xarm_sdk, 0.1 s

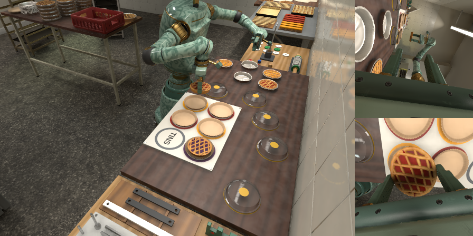R 380 -537 153, 2 1 -100, 29 -96 0, 86. L 513 119 140, 1 -100 -1, 0 -1 100, 46. Base. Camera 714 -1460 790, -34 67 -66, 89 45 0
right.set_servo_cartesian([380.5, -536.7, 153.3, -180.0, -1.4, 17.1])
right.set_gripper_position(665)
left.set_servo_cartesian([512.8, 118.9, 140.1, 90.4, -0.2, 0.6])
left.set_gripper_position(359)
base.move(0.0, 0.0, 0.0)

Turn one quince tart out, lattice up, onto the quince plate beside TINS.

right.set_servo_cartesian([367.1, -588.7, 147.8, -180.1, -0.9, 10.6])
right.set_gripper_position(652)
left.set_servo_cartesian([512.8, 119.1, 140.0, 90.3, -0.3, 0.6])
base.move(0.0, 0.1, 0.0)
